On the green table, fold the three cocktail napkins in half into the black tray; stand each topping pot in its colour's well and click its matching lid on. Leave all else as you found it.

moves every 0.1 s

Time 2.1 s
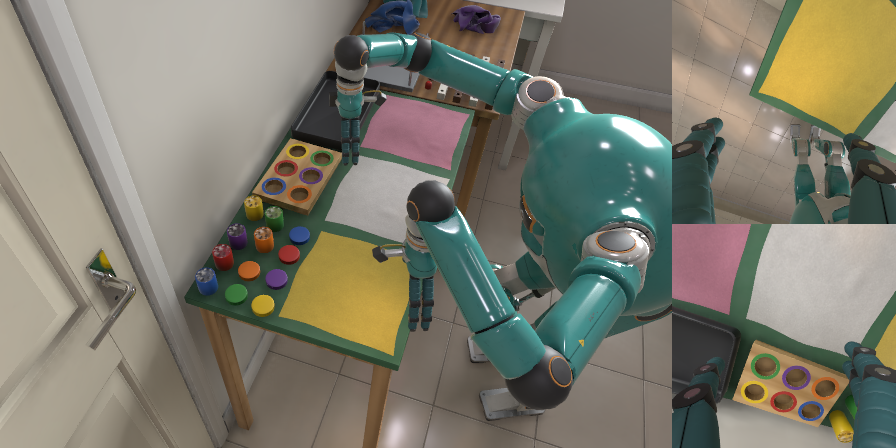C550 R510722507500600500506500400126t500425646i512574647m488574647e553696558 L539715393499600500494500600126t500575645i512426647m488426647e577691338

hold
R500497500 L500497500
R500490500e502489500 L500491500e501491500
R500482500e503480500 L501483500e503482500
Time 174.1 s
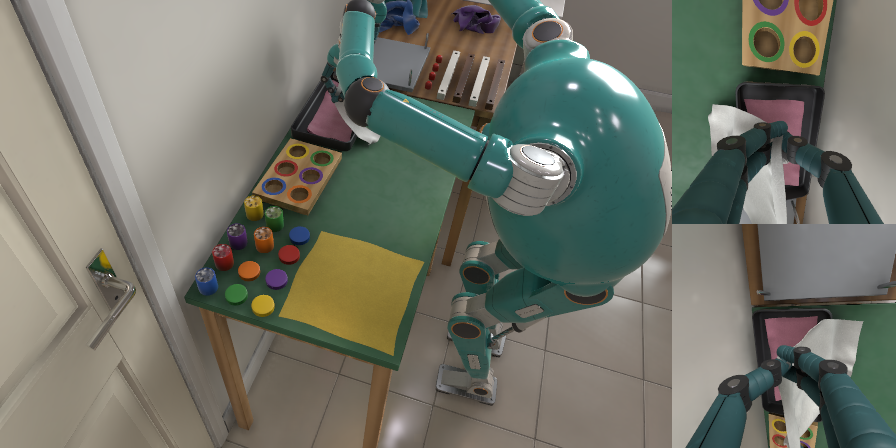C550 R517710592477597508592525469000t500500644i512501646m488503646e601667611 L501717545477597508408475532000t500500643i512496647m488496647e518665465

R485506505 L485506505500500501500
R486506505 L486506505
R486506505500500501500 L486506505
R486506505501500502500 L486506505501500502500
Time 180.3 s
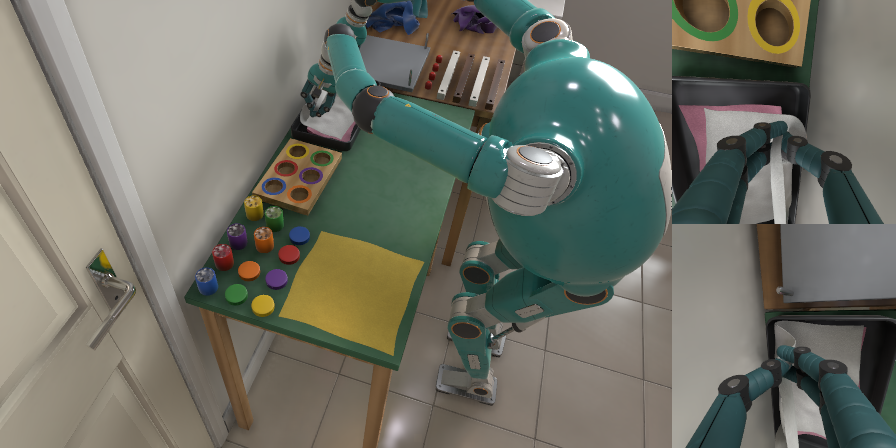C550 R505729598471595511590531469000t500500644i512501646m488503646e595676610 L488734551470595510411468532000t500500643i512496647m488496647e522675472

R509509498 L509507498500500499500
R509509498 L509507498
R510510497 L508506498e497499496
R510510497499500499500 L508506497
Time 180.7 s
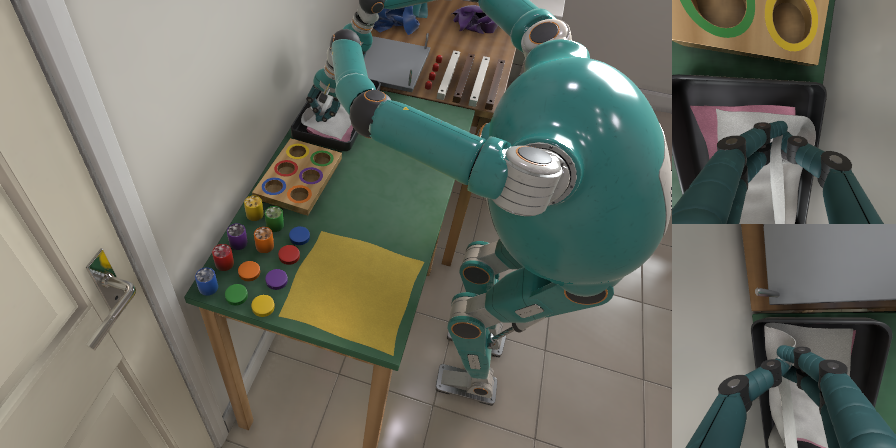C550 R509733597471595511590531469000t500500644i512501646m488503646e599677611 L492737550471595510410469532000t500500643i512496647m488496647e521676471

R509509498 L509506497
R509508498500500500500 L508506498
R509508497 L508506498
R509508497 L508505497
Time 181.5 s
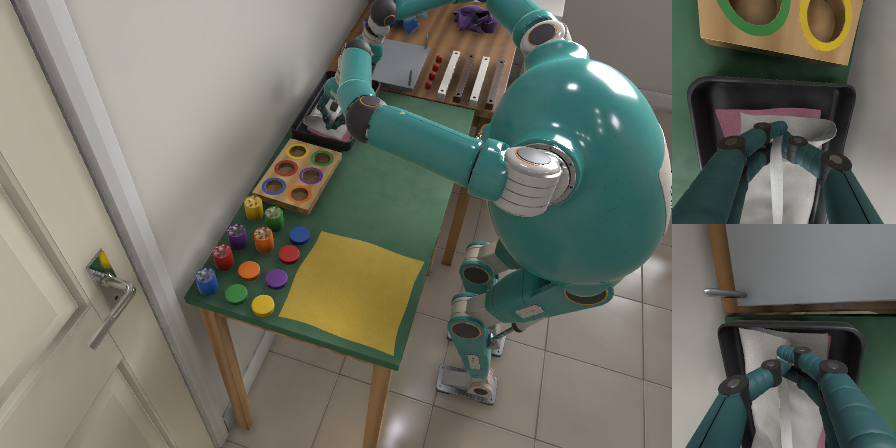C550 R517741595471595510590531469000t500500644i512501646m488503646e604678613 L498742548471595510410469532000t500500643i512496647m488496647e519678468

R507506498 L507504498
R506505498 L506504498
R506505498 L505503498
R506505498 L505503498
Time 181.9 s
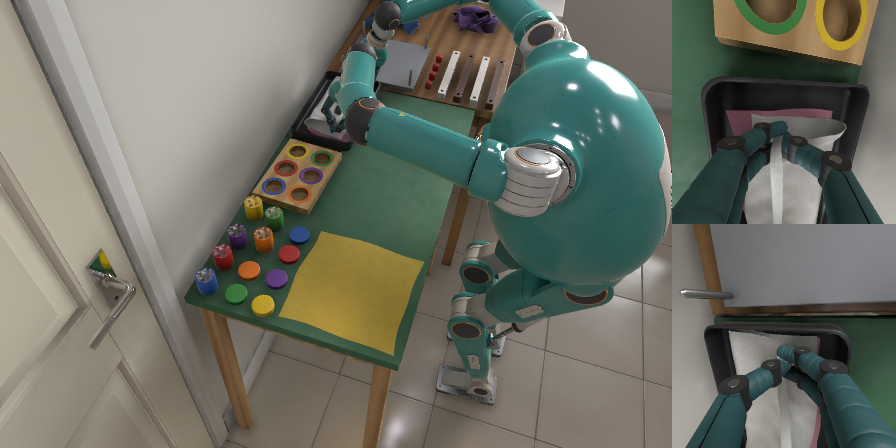C550 R520743594471595510590531469000t500500644i512501646m488503646e606678613 L501744547471595510410469532000t500500643i512496647m488496647e518679467

R505504498 L504503498
R504504498 L504502499
L502501499
hold
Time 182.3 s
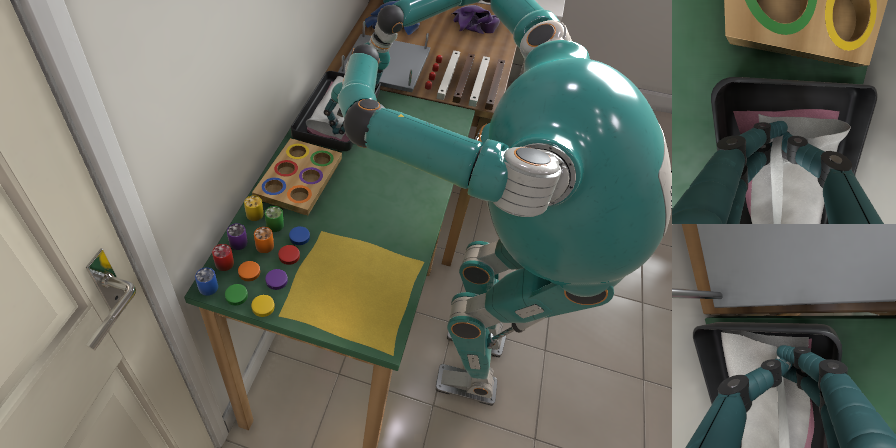C550 R522745593471595510590531469000t500500644i512501646m488503646e607678614 L503744546471595510410469532000t500500643i512496647m488496647e518679466

hold
hold
R501500500t500525482i500480488m500479488 L501500500t500478484i500522487m500523486
R502500500t500508493i500495495m500494495 L502500500t500494494i500507494m500508494
R503499499499500499500t500487500i500513500m500511500 L503499500t500514501i500491499m500491499
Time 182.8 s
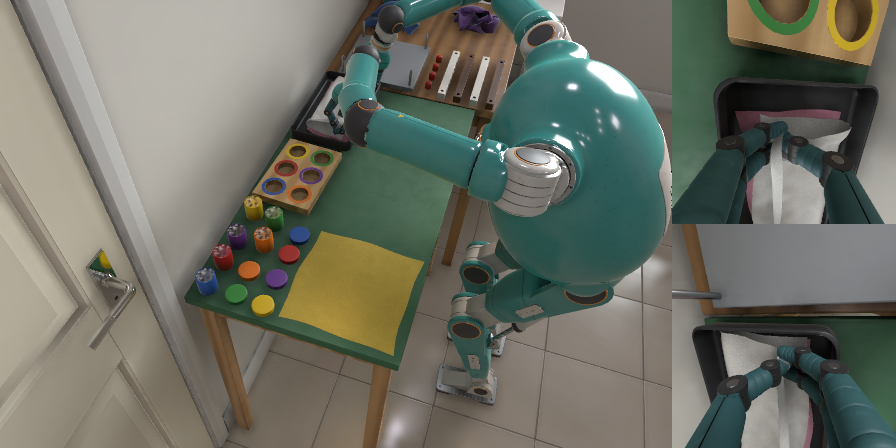C550 R522745593471595510590531469000t500499644i512501645m488504646e608678614 L503745546471595510410469532000t500501642i512496646m488495646e518679466

R503498499499500498500t500479502i500518501m500517501 L503498499500500499500t500521503i500484501m500485500
R503497499t500477502i500521502m500518501 L503497499499500498500t500523504i500483501m500484500
R504496499500500498500t500486501i500513501m500511501 L503496498499500497500t500513502i500490501m500490500
R505496499499500497500t500496500i500505500 L504495498t500504500i500496500m500496500
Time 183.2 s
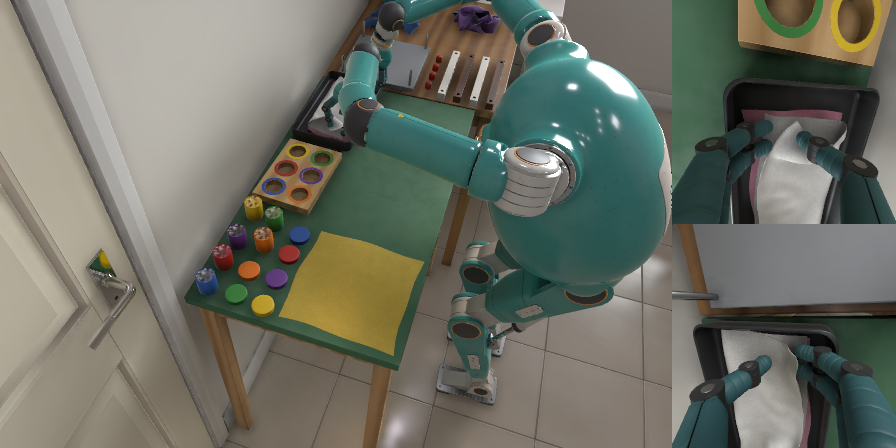C550 R524743593474596509591527469026t500477645i512521646m488520646e608677614 L505743546474596509409472532026t500523645i512480646m488479646e518678466

R504495498499500498500t500501500m500504500 L504494498499500498500t500499500
R504493499499500498500m500503500 L504493498499500498500i500501500m500501500
R504491499499500498500i500499500 L505491497499500498500i500501500
R503489499499500498500m500500501 L505489497499500497500
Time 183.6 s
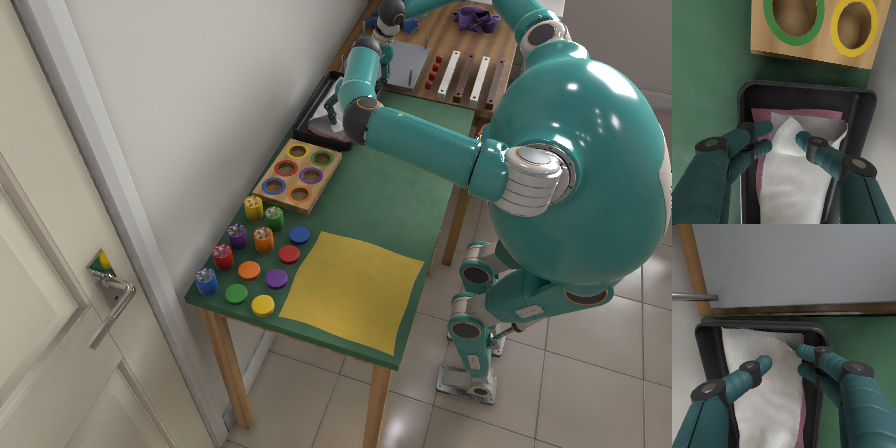C550 R526740592477597508592524468026t500479645i512520646m488522646e608676614 L507740544477597508409476532024t500521645i512480646m488480646e517677465

R502487498500500497500m500498500 L505487498
R501485498 L504485497499500498500e499490497
R501483496499500498500 L504484497499500498500e500488499
R503484496m500499500 L504484497
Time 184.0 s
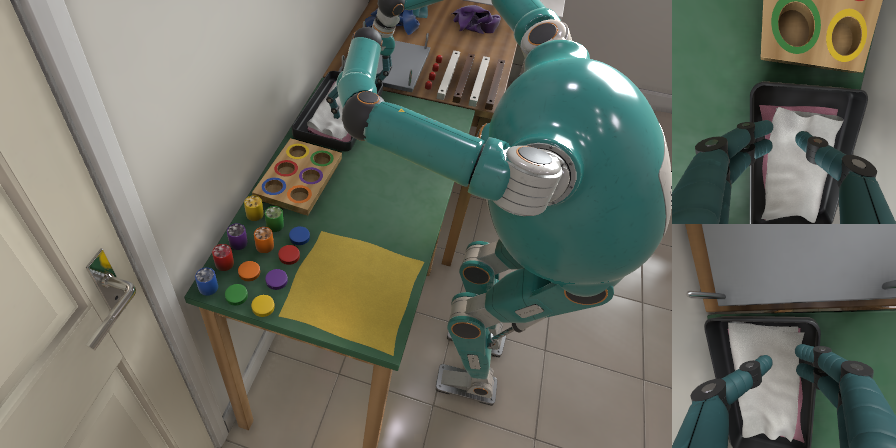C550 R526733591480598507592521468025t500479645i512520646m488521646e608673614 L509733543480598507408478533024t500521645i512480646m488480646e517673465

R503486496 L504486498500500499500
R503490496 L503490498
R501493496 L502493498
R500496497 L501496499
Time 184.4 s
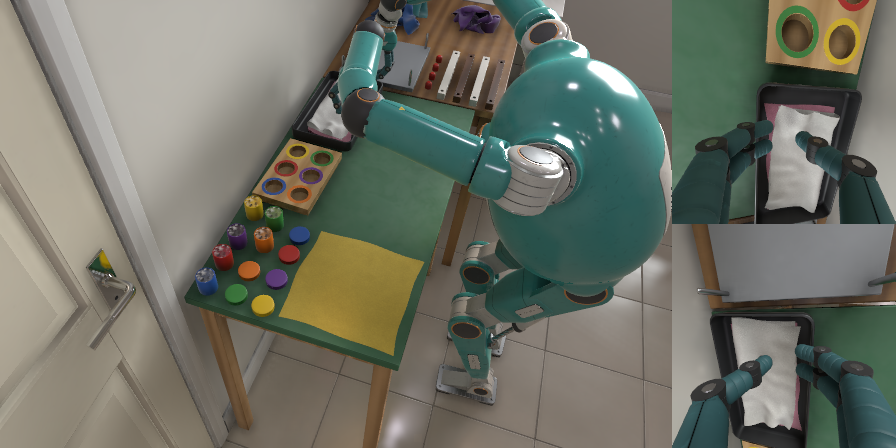C550 R527729589480598507592521468024t500479645i512520646m488520647e608671613 L510729542480598507408479532024t500521645i512480646m488480646e516670464

hold
hold
hold
R500500493t500498500i500503500m500502500 L500500493t500502500i500497500m500497500
R500499485 L500499485
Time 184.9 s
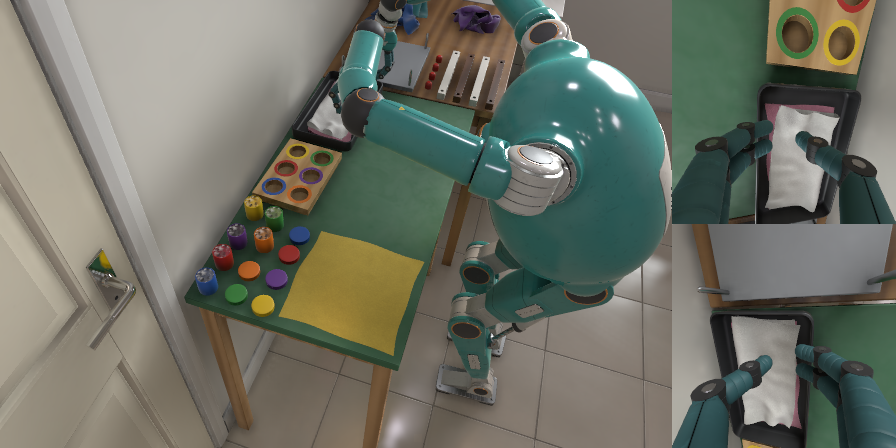C550 R528729588481598507592521468025t500478645i512520646m488521647e607672613 L510729541480598507408479532025t500522645i512480646m488480646e516670462

R500498479 L499498480t500502500
R500498477500500499500e488500497 L499498479
R500499476e486500496 L500499477500500499500
R499499474e484502495 L500499475
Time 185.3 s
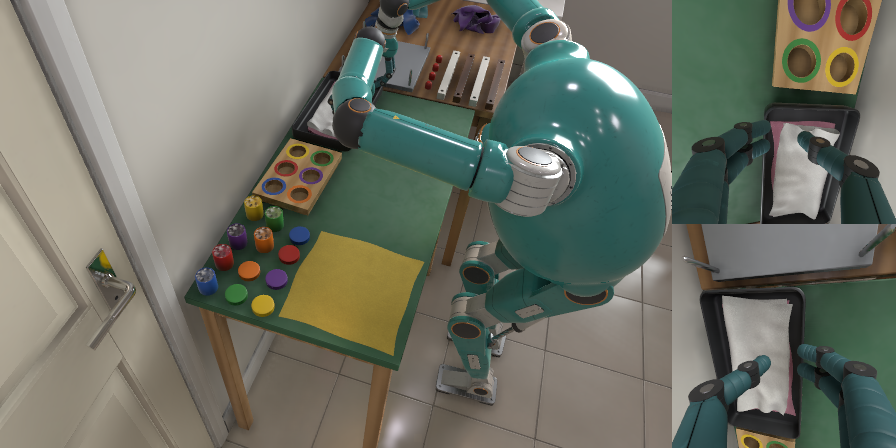C550 R527728578481598507593520468029t500477645i512523646m488522647e603672612 L510728532481598507408479533029t500523645i512477646m488477646e512670453

R499499471e484503495 L500498474
R500499469499500499500 L500499472499500499500
R500498468 L499499470
R499499466500500499500 L499500468e494495471
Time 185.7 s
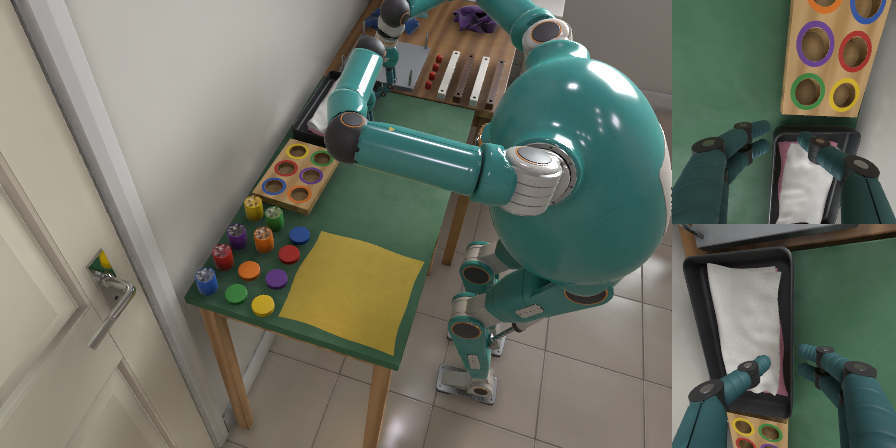C550 R527727565482598506593519468029t500477645i512523646m488522647e595674609 L510728520481598507408480533029t500523645i512477646m488477646e508669442

R499499465500500499500 L499499467499500499500
R500499464 L500498466
R499499463500500499500 L500499465
R499500461 L499500464500500499500
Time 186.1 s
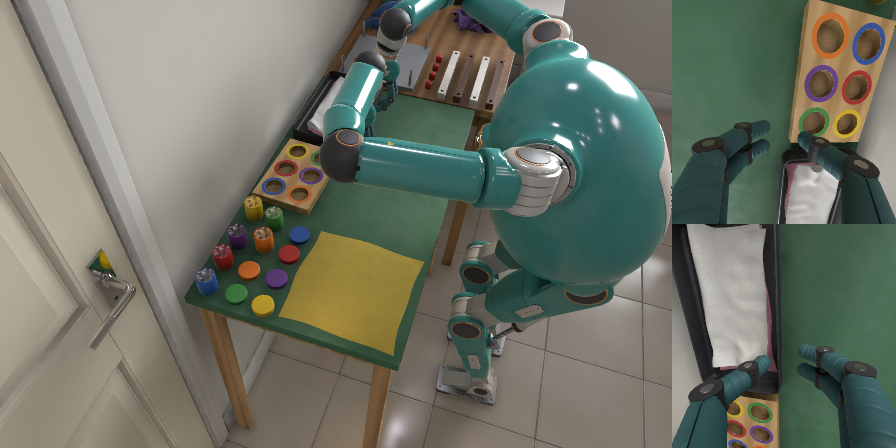C550 R527727549483598506593518468029t500477645i512523646m488522647e583676603 L510727505482598506407481533029t500523645i512477646m488477646e506667427

R499500460499500499500e471501479 L499500463
R499500459499500499500 L500499462499500498500
R499500458 L500499461
R499500458500500499500 L499500461
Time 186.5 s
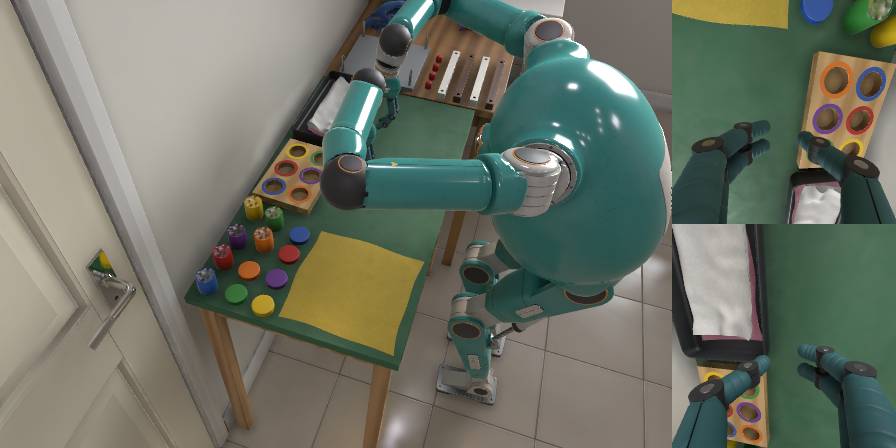C550 R526727531484599506593517467029t500477645i512523646m488522647e570677593 L509727488484599506407483533029t500523645i512477646m488477646e507667410

R498499458499500499500 L499500460
R498500457499499499500 L499500460499500499500e513492459
R498501456 L499500460
R498501456500500499500 L499500459
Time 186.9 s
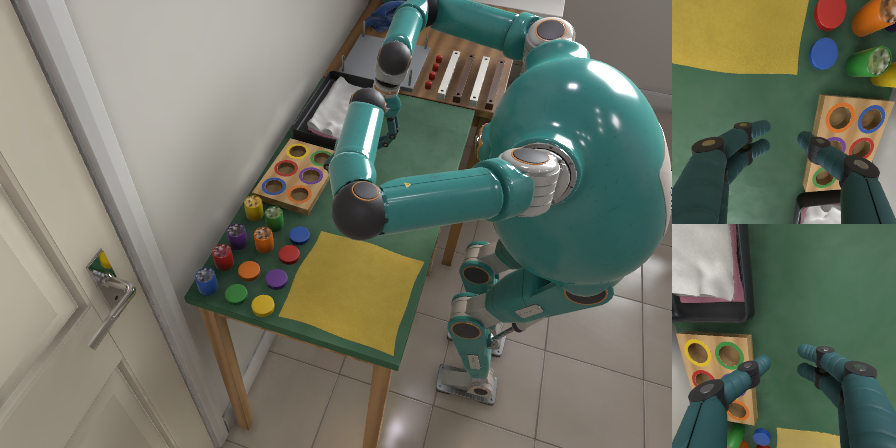C550 R525727512485599505593516468029t500477645i512523646m488522647e558678579 L509727470485599506407484533029t500523645i512477646m488477646e513664392

R497501454 L498502457499500499500
R497501453 L497501456
R496502454499500500500 L498502456
R496503454 L498502457500500499500
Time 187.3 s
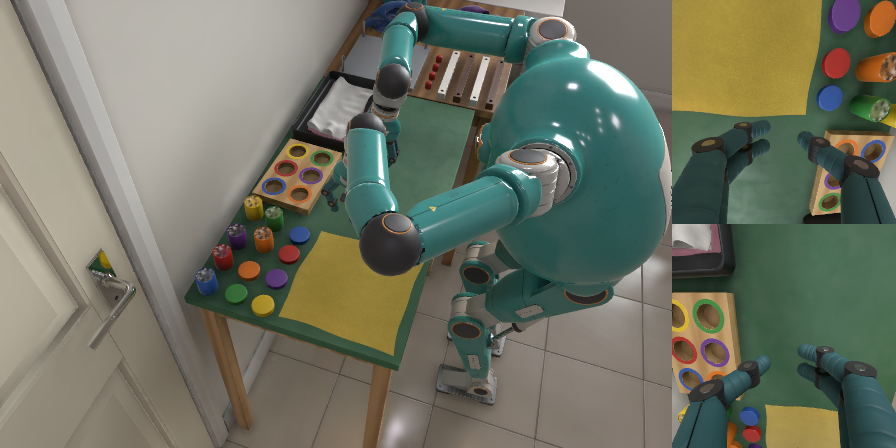C550 R523728491487599505594514468029t500477645i512523646m488522647e549679560 L508728451485599505407485533029t500523645i512477646m488477646e524662374

R496503454 L497503457
R497503456500500499500 L498504458499500499500
R497504458e494497459 L499504460
R497505460e497497462 L498504462
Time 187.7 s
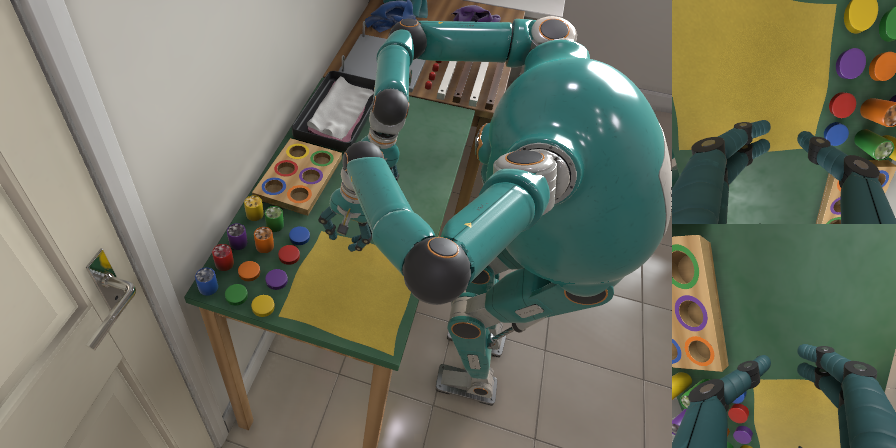C550 R522729472488599505594513467029t500477645i512523646m488522647e545678541 L507729433487599505407486533029t500523645i512477646m488477646e539658361

R498504462 L499505464
R498505464499500500500 L500505466
R499506467 L501505469499500499500
R499506470 L501506471
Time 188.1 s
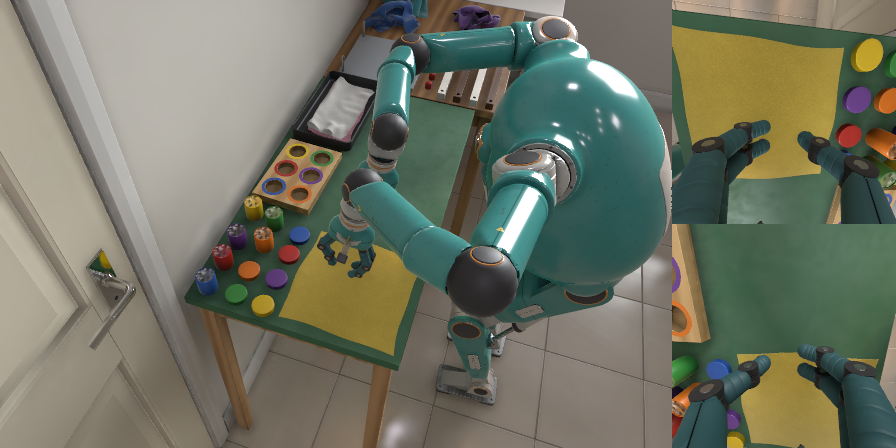C550 R521732456489599505594512467029t500477645i512523646m488522647e545679526 L507732418487599504407487533029t500523645i512477646m488477646e552654354

R500505473 L501506474
R501505476 L501506478
R501507479499500500500 L502507481500500499500
R501509481 L503509483
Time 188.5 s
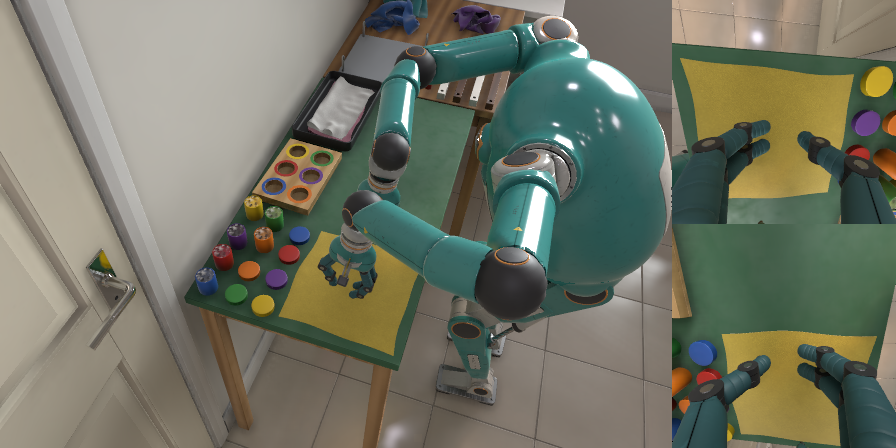C550 R521734445489599504594512467029t500477645i512523646m488522647e547680514 L507735407488599504406487533029t500523645i512477646m488477646e560652352

R502513484499500499500 L504513486499500499500e507502497
R503517487 L503517488
R503518489 L503517490500500499500
R502516491 L503516491
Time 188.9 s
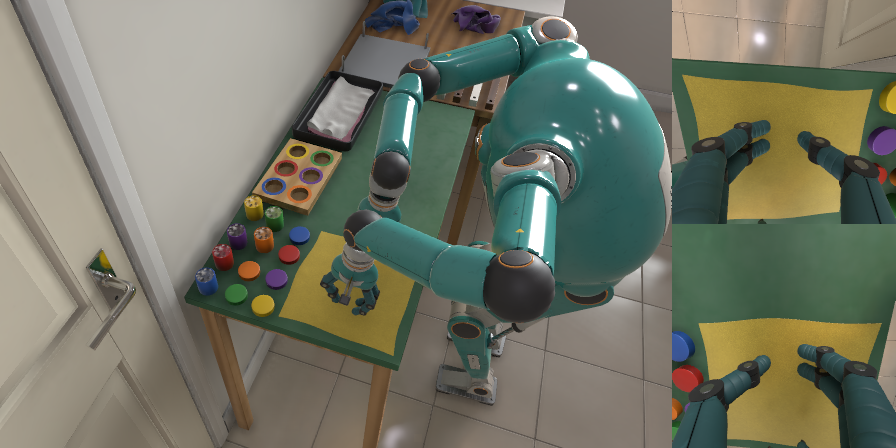C550 R522741438490599504594511467029t500477645i512523646m488522647e549683508 L509741402490599504406489533029t500523645i512477646m488477646e562652351

R501510495500500499500 L502509495
L501503499
R500500500
hold
R500501500
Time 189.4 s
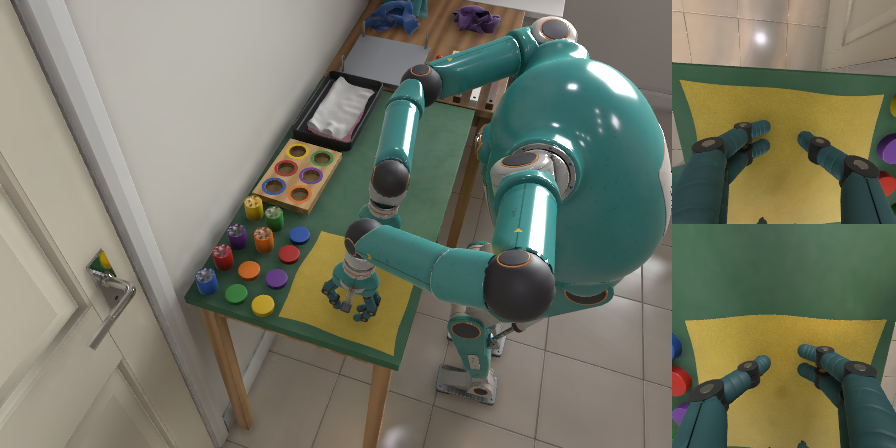C550 R522744437491599504594510467029t500477645i512523646m488522647e550685506 L509744401490599504406489533029t500523645i512477646m488477646e562652351

R500503500 L499503500
R500506500 L498506500
R499507500 L498507500
R499507500 L498507500
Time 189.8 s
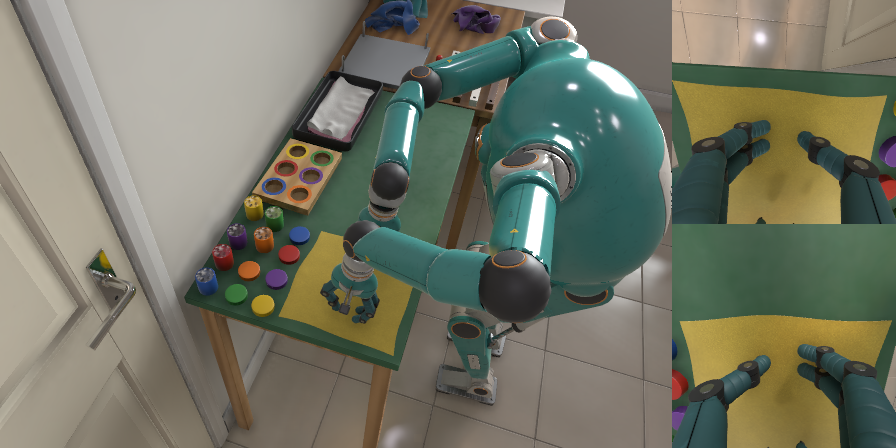C550 R522746437491600504594510467029t500477645i512523646m488522647e550686506 L508746401490599504406489533029t500523645i512477646m488477646e560653351

R500506500 L499507500
R500505501 L499506500
R500504501 L499504500
R500503500 L499502500
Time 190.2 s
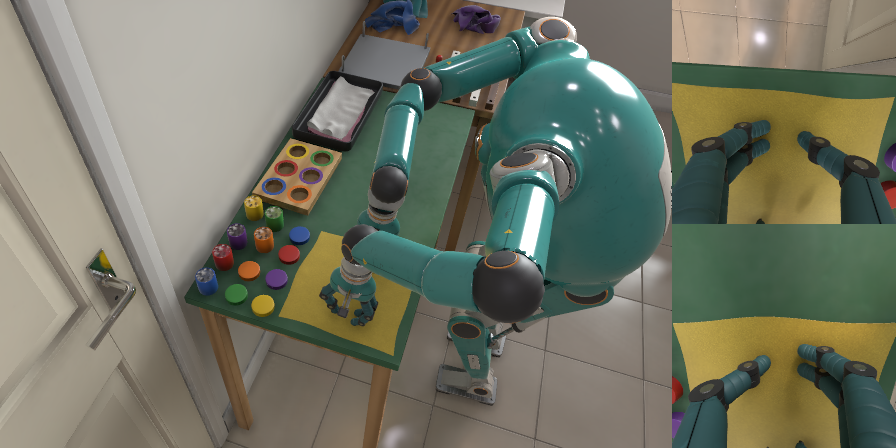C550 R522748437491599504594510467029t500477645i512523646m488522647e550687507 L508748401490599504406489533029t500523645i512477646m488477646e558653351

R500502499 L499502499
R499502500
R499502500 Lm500500501
Ri500500501m500501501 L499502500
Li500500501m500500501
hold
Rm500502501
R499503500 L498503500
Ri500501501 L498504500m500500501
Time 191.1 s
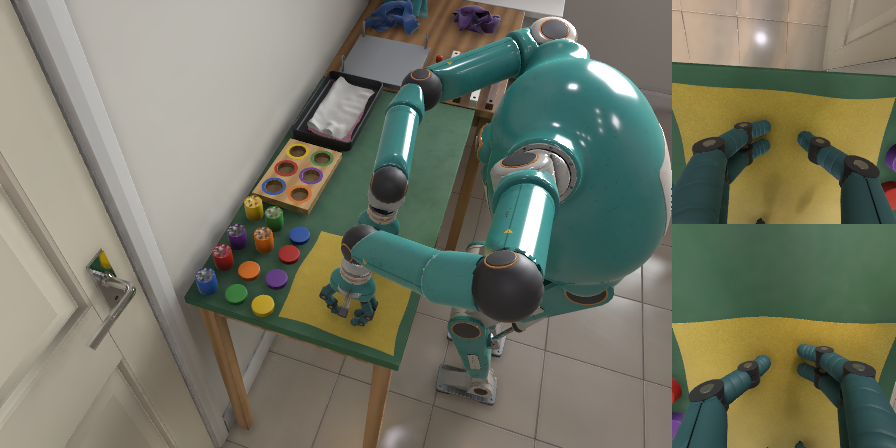C550 R522748437491600503594510467028t500477645i512522646m488522647e550688506 L508748401490599504406490533029t500523645i512478647m488477646e558654352

hold
R499504500
Rm500503500
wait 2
R498504500 L497504500
R496504501i500502501m500502501 L496504500
R495503501 L494504501
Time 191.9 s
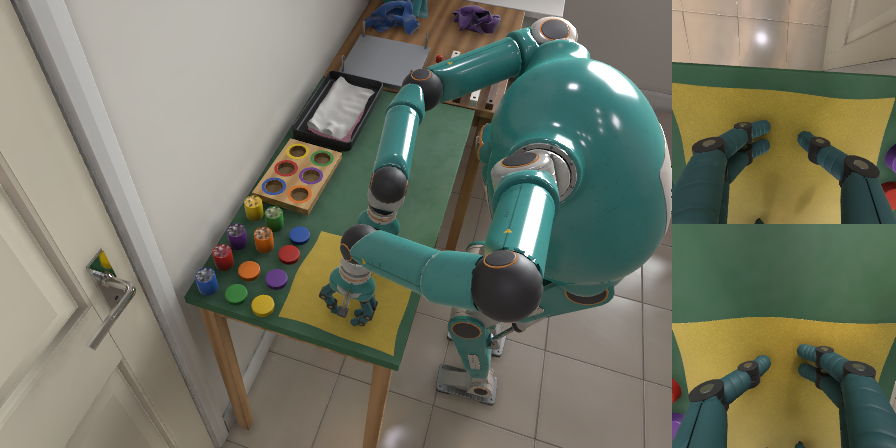C550 R522748437491600503594509467029t500477645i512523646m488523646e550688506 L508748401491599504406490533030t500523645i512477647m488477647e558654352

R493504502500500501500 L493504502
R492504502 L491505502500500501500
R490504503i500499501 L490505502m500504500
R489505503m500497500 L489505503i500504499m500506500
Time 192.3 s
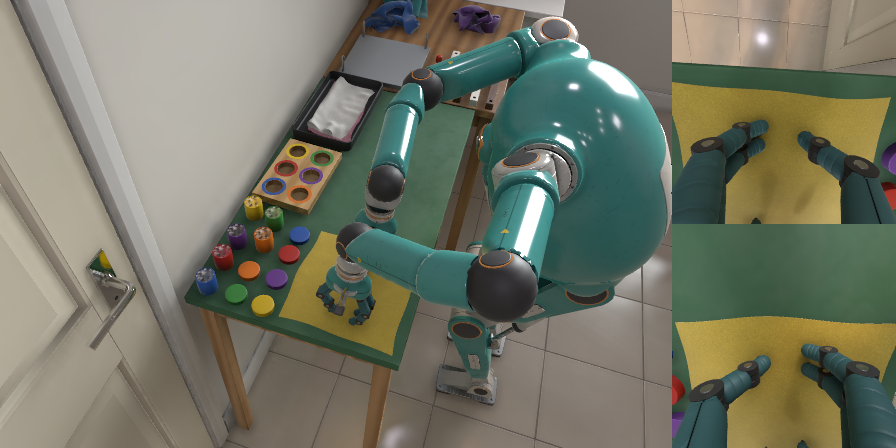C550 R521748438491600503594509468033t500477645i512528647m488526647e550687506 L506748401491600503406491533033t500523645i512476647m488470647e556655352

R488505503i500494500 L489506503i500502499m500510499
R488506504i500490499e499497499 L488506503m500514499
R487506504i500487498 L488506503m500517498
R486506504i500484498m500499499 L487506503m500521498
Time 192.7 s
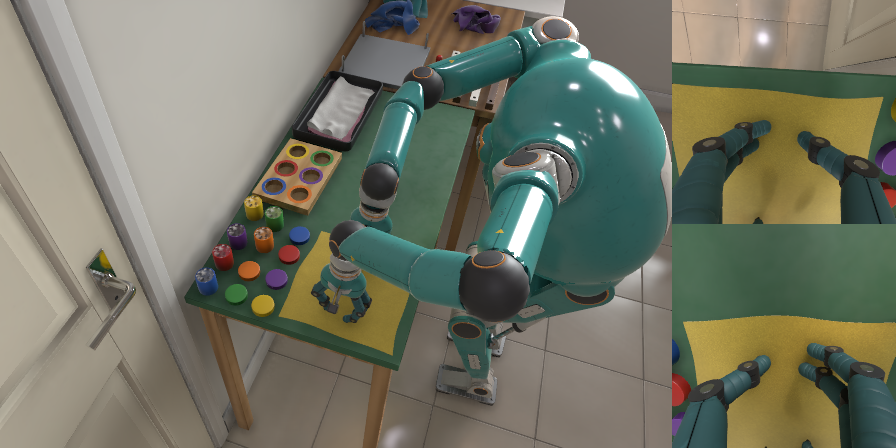C550 R518748439492600503594508468034t500477645i512533648m488523647e550686506 L504748402492600503406492533035t500523645i512478646m488464648e553656353

R487506504i500482497 L487506503m500524497
R487506504i500481497 L487506503m500526496
R488505504i500483497 L488506503m500526495
R490504504i500485497 L491505502m500518495
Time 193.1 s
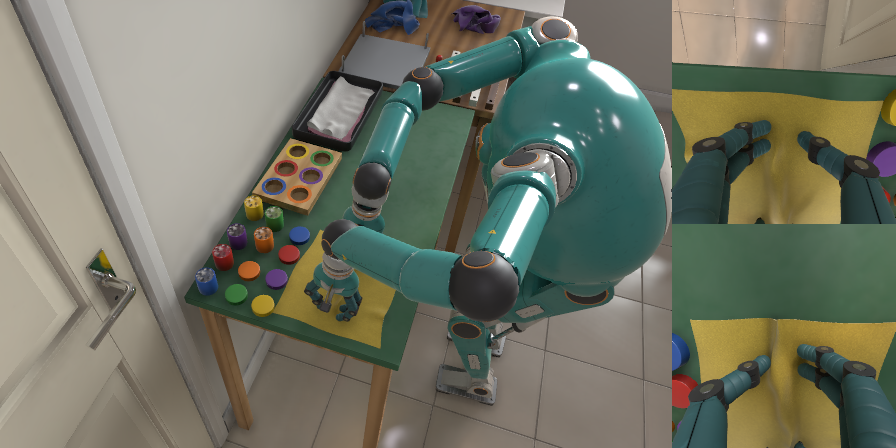C550 R514748440492600503594509467027t500477645i512519646m488524646e550686506 L500748404491600503406491533026t500523645i512478646m488483646e551657354

R492503503i500496499 L493504502
R493503503i500506501 L493503502i500500501m500508497
R494504503i500509502m500496501 L494503501m500504498
Ri500508502 Lm500499500
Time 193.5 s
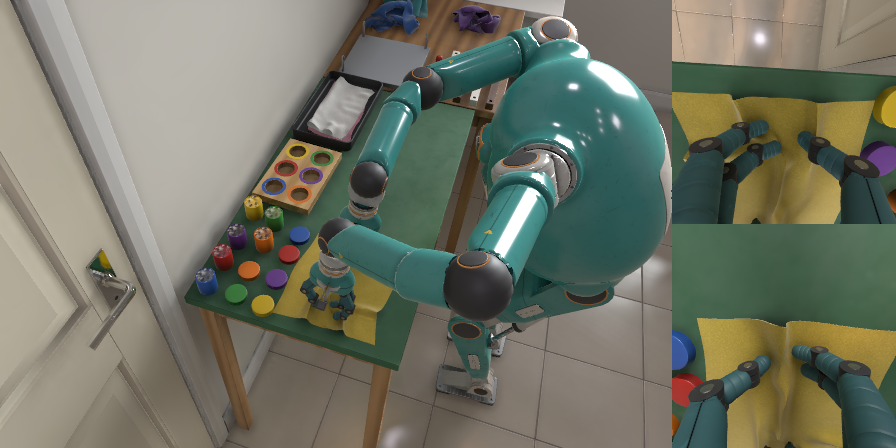C550 R513748440491600503594509468028t500477645i512518646m488526646e550686506 L498748404491600503406490533024t500523645i512475646m488491643e550657354

R496504502m500494501 Li500503501m500496501
L497504500m500494502
Rm500493500 Li500504501m500493502
Rm500492499 Lm500492502
